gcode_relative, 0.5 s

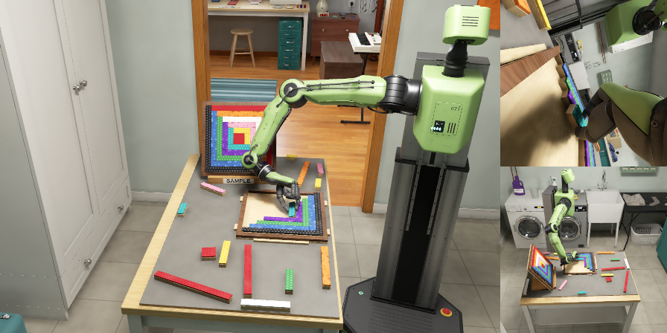R 280 -446 41, 57 39 -72, -22 92 33, 8, tips 15 30 124, 15 61 126, 7 45 63, -10 43 56. Base. Camera 1642 -140 946, -84 -28 -47, -32 95 0

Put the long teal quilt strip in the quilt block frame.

G91 G1 X2.7 Y0.3 Z-0.8 A-0.5 B0.1 C-0.1 S0.0
M100 (thumb) -1.4 -10.7 3.7
M100 (index) -1.7 9.4 3.7
